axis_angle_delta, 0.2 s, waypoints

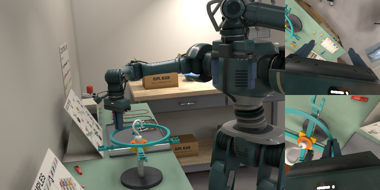R 500 -273 1041, -1 -1 -100, 15 -99 1, 8. L 433 238 1272, 0 0 -100, 0 100 0, 110. Base. Camera 1218 805 1476, -60 -76 -23, -77 63 -7

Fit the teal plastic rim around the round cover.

right position: 0.0 0.0 -1.6; rotation: 0.74 -0.67 0.00 0.5; gripper: 0.0
left position: 0.0 0.0 0.0
base: 0.0 0.0 0.0
